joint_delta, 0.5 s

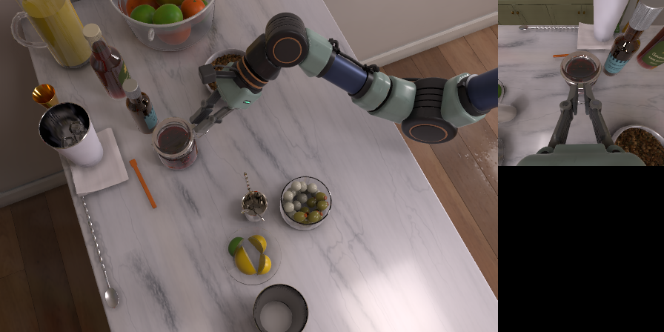R joints 38 21 97 30 -80 -37, 523 -263 91, 74 5 -67, 7 -100 0, 10. Torso joints 320. Base. Camera 591 149 912, -13 -33 -93, -92 38 0

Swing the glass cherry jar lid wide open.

R481558500484456544499 B500500500
